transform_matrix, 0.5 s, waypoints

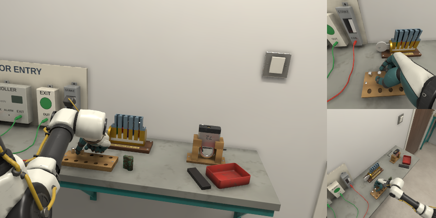R 498 -239 35, 28 53 -80, 88 -47 0, 12, tips 15 28 124, 16 66 125, 7 44 74, -10 40 66, -21 39 60. Base. Camera -321 -466 441, 96 -3 -29, -1 -100 7
matrix: 0.374 0.883 0.285 0.498 0.704 -0.470 0.533 -0.239 0.604 0.002 -0.797 0.035; gripper: 0.012; thumb: 0.015 0.028 0.124; index: 0.016 0.066 0.125; middle: 0.007 0.044 0.074; ring: -0.010 0.040 0.066; little: -0.021 0.039 0.060
base: 0.000 0.000 0.000

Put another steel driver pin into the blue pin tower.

matrix: 0.373 0.883 0.285 0.498 0.704 -0.470 0.532 -0.238 0.604 0.002 -0.797 0.035; gripper: 0.000; thumb: 0.015 0.037 0.124; index: 0.016 0.057 0.125
